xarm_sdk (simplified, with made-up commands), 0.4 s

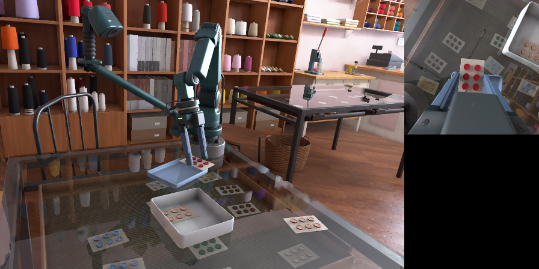R 191 -132 66, 28 13 -95, 43 -90 0, 59. Camera 936 -536 426, -83 46 -32, 46 88 8
arm.set_servo_cartesian([191.2, -132.4, 66.4, 180.0, -17.7, 25.3])
arm.set_gripper_position(628)

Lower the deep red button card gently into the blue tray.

arm.set_servo_cartesian([148.9, -170.2, 45.7, 180.2, -18.2, 25.2])
arm.set_gripper_position(595)
